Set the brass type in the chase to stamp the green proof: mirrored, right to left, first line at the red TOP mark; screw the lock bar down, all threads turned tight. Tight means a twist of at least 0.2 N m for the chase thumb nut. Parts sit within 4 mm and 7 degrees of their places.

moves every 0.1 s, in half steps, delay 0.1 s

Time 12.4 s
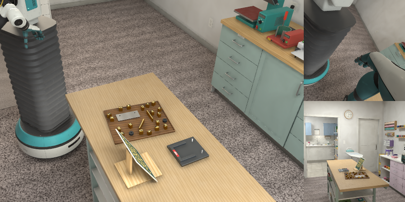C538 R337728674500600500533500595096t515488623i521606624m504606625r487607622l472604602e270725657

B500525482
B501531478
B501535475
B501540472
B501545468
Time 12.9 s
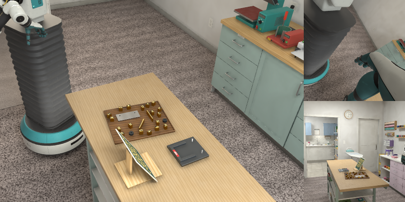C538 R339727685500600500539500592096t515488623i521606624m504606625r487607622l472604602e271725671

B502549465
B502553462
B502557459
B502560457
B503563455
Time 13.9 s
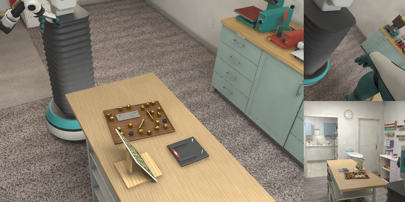C538 R354727724500600500565500576096t515488623i521606624m504606625r487607622l472604602e285725733

B504573448
B503573448
B503573448
B504572449
B504572449
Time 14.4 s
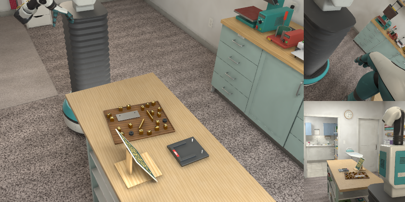C538 R369727746500600500579500562096t515488623i521606624m504606625r487607622l472604602e302725767

B503570450
B503567452
B503565453
B502561456
B502558458
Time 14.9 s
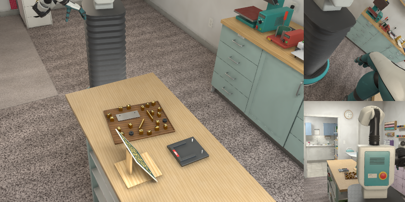C538 R387727763500600500589500546096t515488623i521606624m504606625r487607622l472604602e325725797

B502555461
B502551464
B501546467
B501543469
B501538473
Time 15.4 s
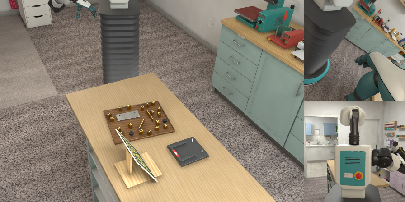C538 R403727774500600500594500533096t515488623i521606624m504606625r487607622l472604602e346724816

B501533477
B501528480
B500522484
B500516488
B500511492
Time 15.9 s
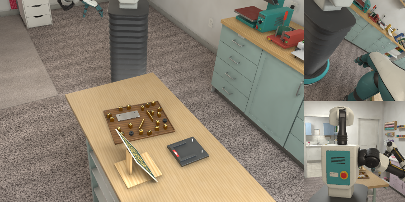C538 R412727779500600500597500525096t515488623i521606624m504606625r487607622l472604602e359724826

hold
B500503498
B500506496
B500511492
B500517488
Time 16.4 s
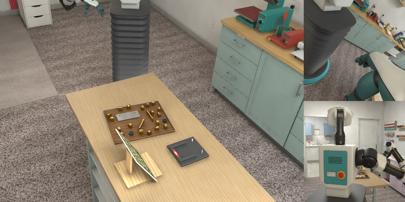C538 R413728781500600500597500523096t515488623i521606624m504606625r487607622l472604602e363724828

B501523484
B501528480
B501533475
B501538472
B501543469
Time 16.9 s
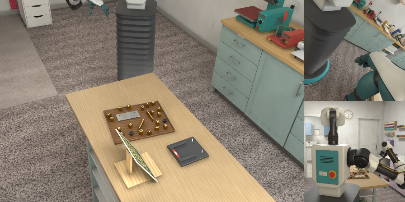C538 R423727784500600500599500517096t515488623i521606624m504606625r487607622l472604602e374725834

B501547466
B502551463
B502556459
B502559457
B502563455
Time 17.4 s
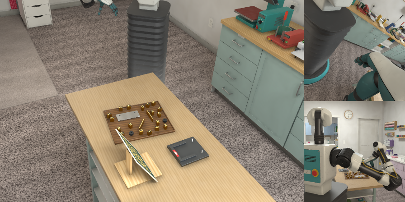C538 R439727790500600500600500504096t515488623i521606624m504606625r487607622l472604602e398725846

B503565453
B503568451
B503569449
B503571448
B504572447
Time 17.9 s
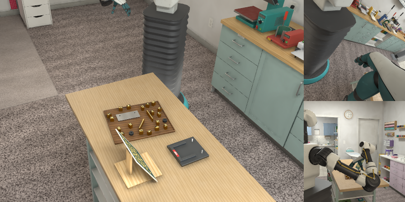C538 R462727794500600500599500486096t515488623i521606624m504606625r487607622l472604602e432725856

B504573447
B504573447
B504575446
B503573447
B503571448
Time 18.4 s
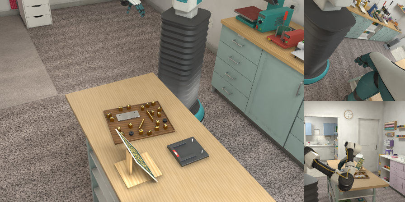C538 R488727793500600500594500467096t515488623i521606624m504606625r487607622l472604602e471725861

B503572448
B503570449
B503566452
B503565453
B503561456
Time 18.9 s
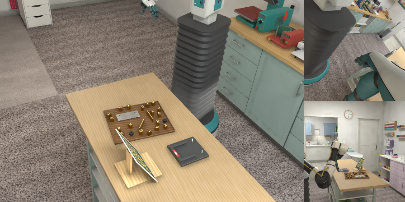C538 R513727788500600500586500450096t515488623i521606624m504606625r487607622l472604602e508725858

B503559457
B502554460
B501550464
B501547466
B501542470
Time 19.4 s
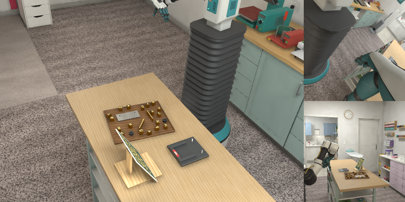C538 R532727780500600500578500437096t515488623i521606624m504606625r487607622l472604602e538724850

B501537473
B501531477
B501527480
B500521485
B500516488
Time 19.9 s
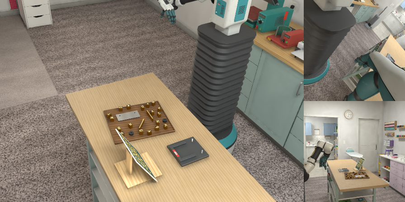C538 R543727774500600500571500430096t515488623i521606624m504606625r487607622l472604602e556724843

B500510493
B500505497
B501506503
B503514512
B505525523
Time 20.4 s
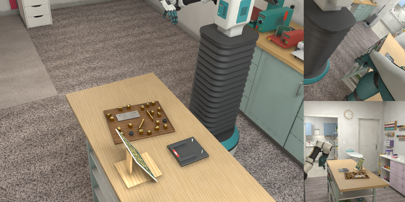C538 R545727772500600500570500428096t515488623i521606624m504606625r487607622l472604602e560724840

B507537533
B509548541
B510556548
B510561553
B511564556
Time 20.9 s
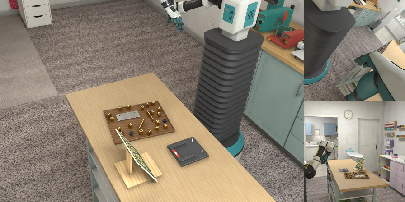C538 R553727738500600500578500438096t515488623i521606624m504606625r487607622l472604602e558726807

B511565557
B510564556
B509560552
B509553547
B508545540
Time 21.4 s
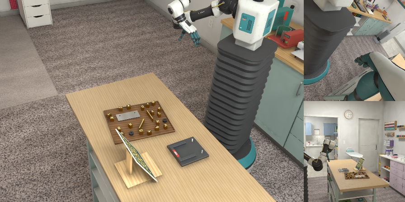C538 R572727688500600500589500455096t515488623i521606624m504606625r487607622l472604602e563725758

B507536532
B505526523
B503513512
hold
hold
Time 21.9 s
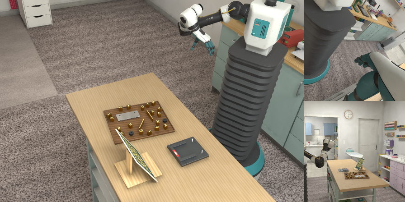C538 R586727664500600500594500465096t515488623i521606624m504606625r487607622l472604602e569724734

hold
hold
hold
hold
hold
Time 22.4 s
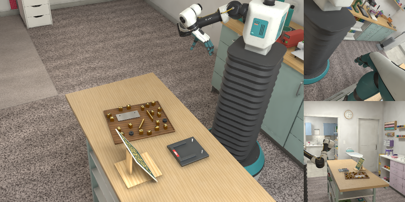C538 R585727665500600500594500465096t515488623i521606624m504606625r487607622l472604602e569725733

hold
hold
hold
hold
Ri499500500m500491500r500498500
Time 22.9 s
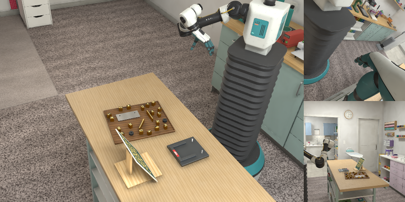C538 R585727665500600500594500465096t515488623i521606624m504606625r487607622l472604602e569725733

Ri497500500m500470494r500475500l501490505
Ri495500500m501447474r501445484l504460505
Ri495500500m502448453r502440459l507437484
Rm502468456r502460446l506447458
Rl502474457
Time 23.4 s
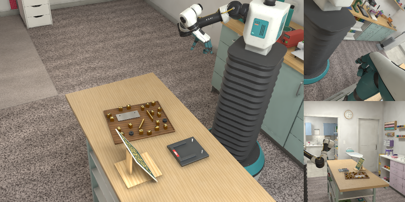C538 R585727665500600500594500465076t515488623i517605624m505554601r488554607l476565607e569725733

Rm501499492l501496471
Rm500500498l500501489
Rr500500498
Rt500503501i500494501
R493502492500506500500t500512502i500483502l501500499
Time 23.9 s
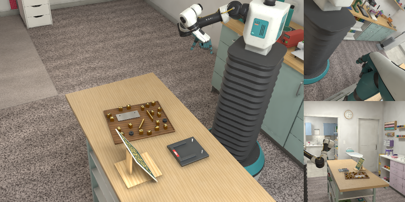C538 R585727665500600500594500465072t515488623i515605624m506544575r490540567l478539561e569725733

R481510485500514500500t500511501i500483501
R460524473500528500500t500513500i500486500
R441536460500542500500t500509500i500488500
R426544451500552500500t500511500i500487500
R420548450500556502500t500513500i500488500
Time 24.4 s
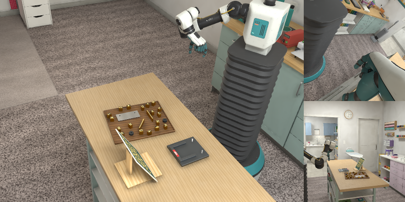C538 R577732660501600500585499448046t515503624i515584625m506544575r490540566l479539560e571728733

R418550448500558502500t500511500i500493500
R418550446500558502500t500510500i500495500
R418550446498558502500t500509500i500496500
R418548446498556502500t500505499i500492499m500500499
R418548448500558502500t500501500i500498500m500499500
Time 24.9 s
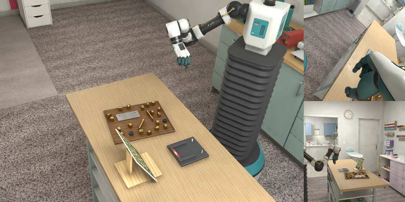C538 R556746647501600500550500413024t515519625i515572625m506544574r490540566l479539560e577738724

R418550446500558502500t500507499i500493499m500500499
R418550446500558504500t501521495i502482495m500500497r500500498l500500498
R418548446500558504500t500503500i500499500m500501500r501500500l500500499
R418546448500558504500t499496501i499508501m500500501r500500501l500500501
R418548448500558504500t499489503l500500501
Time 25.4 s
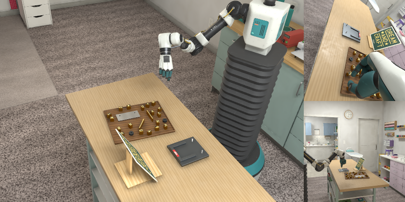C538 R534760634501600500501500400001t516534622i516557622m506544572r490540565l479539558e583744707

R420546450500556504500i499507501r500500501
R426542451498552504500
R443532462498542504500
R462520473500528504500
R481506485500516504500
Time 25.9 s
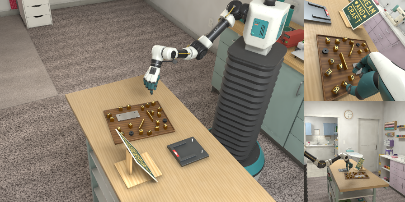C538 R514772622501600500456501410019t515523625i515571625m506543574r490540566l478539560e586740689

hold
hold
R502496502
hold
R500498504500504500500t500501499i500499500
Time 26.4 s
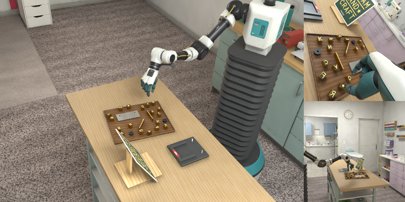C538 R511774620500600500450500413019t515523625i515571625m506543574r490540566l478539560e586739686

R495500516500512500500
R487504535498524500500
R472510560498540500500
R462518581500554500500
R457522592500562500500
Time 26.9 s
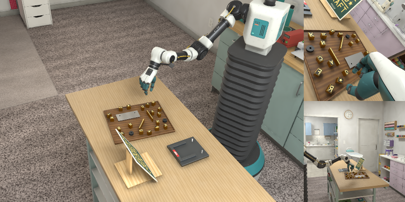C538 R508775627500600500436500423017t515524624i515570625m506543574r490540566l478539560e587742691

R457522594500564500500
R455524598500568500500
R457522594500566500500
R459520591502564500500
R464518579502554500500
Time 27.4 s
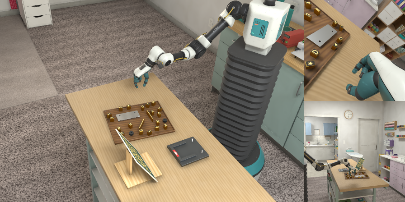C538 R496782651500600499405500470017t515524624i515570625m506543574r490540566l478539560e586746702

R474512558502540502500
R487506535500524502500
hold
R502496504500504500500
hold
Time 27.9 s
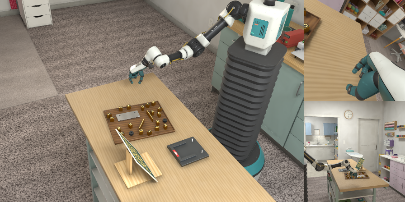C538 R489785664500600499400500501017t515524624i515570625m506543574r490540566l478539560e584745705

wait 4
R502494502
hold
hold
R504496502
hold
hold
B503499502
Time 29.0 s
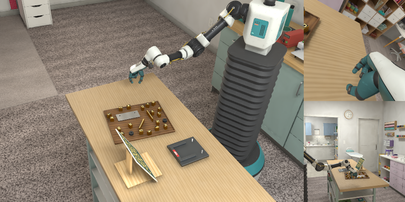C538 R490785664500600500400500501017t515524624i515570625m506543574r490540566l478539560e584745705

B510495506
B520491512
B528488517
B535485520
B540483524
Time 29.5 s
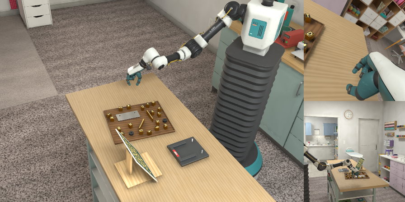C538 R484785655500600499400500498017t515524624i515570625m506543574r490540566l478539560e577744698

B544481526
B546480528
B546481528
B543482526
B540483524
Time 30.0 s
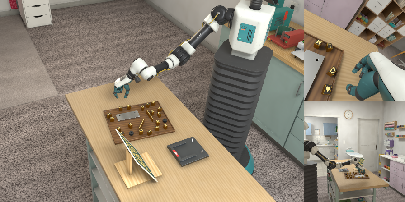C538 R467785622500600500401500489017t515524624i515570625m506543574r490540566l478539560e556745674

B534485520
B527488516
B520491512
B511496507
hold
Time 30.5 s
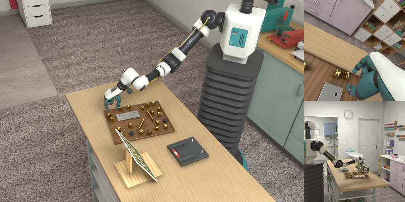C538 R457786597500600500402500482017t515524624i515570625m506543574r490540566l478539560e543745657

hold
hold
hold
hold
hold
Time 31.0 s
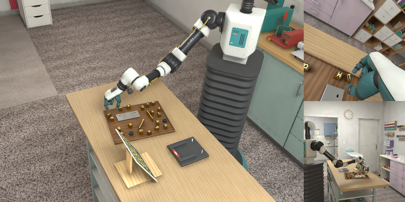C538 R458785596500600499402500481017t515524624i515570625m506543574r490540566l478539560e542745655

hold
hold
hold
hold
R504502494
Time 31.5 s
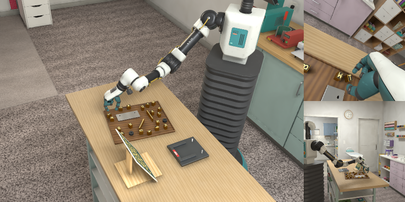C538 R458785596500600500402500481017t515524624i515570625m506543574r490540566l478539560e542745655

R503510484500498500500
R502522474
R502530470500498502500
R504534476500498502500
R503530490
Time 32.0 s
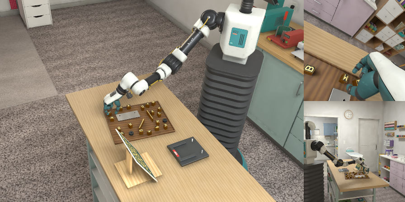C538 R457790591500600500402500480017t515524624i515570625m506543574r490540566l478539560e544743649

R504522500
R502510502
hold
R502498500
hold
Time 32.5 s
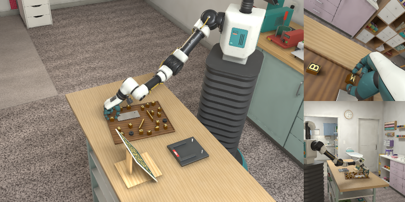C538 R457796590500600500402500480017t515524624i515570625m506543574r490540566l478539560e545742646

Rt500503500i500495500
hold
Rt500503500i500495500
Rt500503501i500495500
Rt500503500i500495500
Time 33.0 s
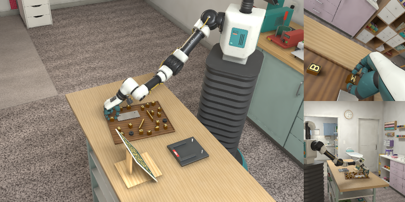C538 R457796590500600500402500480013t515527624i515566625m506543574r490540566l478539560e545742646

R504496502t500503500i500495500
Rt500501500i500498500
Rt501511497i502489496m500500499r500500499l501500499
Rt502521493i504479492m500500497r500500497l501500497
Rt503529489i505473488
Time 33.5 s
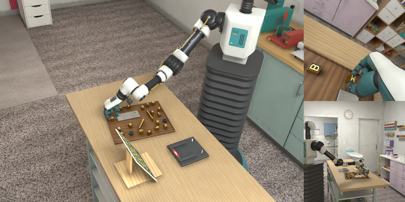C538 R457796590500600500402500480008t515529624i516561625m506543573r490540566l479539559e545742646

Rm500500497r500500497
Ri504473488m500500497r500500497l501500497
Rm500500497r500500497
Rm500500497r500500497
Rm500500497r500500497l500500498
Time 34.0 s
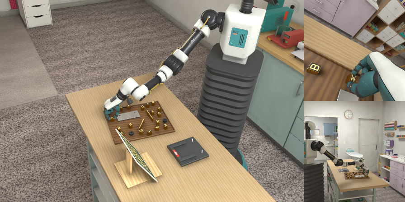C538 R458796590500600500402500480007t515530624i516561625m506544569r490540561l479539555e545742646

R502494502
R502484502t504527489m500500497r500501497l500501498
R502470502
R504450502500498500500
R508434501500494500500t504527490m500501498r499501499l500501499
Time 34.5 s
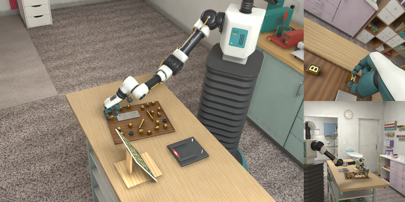C538 R457793590500600500402500480007t515531624i516561625m506544565r491541557l479540552e544743647

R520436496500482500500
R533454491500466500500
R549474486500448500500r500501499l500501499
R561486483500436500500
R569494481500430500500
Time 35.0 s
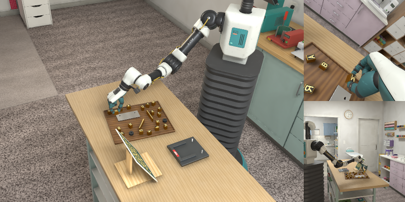C538 R465782587499600500412499453007t515531624i516561625m506545563r490542556l478541551e543745654

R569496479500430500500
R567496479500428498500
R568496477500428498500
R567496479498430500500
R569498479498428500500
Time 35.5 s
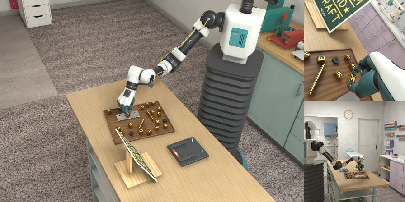C538 R482782582499600500457500410007t515531624i516561625m506545563r490542556l478542551e543748662

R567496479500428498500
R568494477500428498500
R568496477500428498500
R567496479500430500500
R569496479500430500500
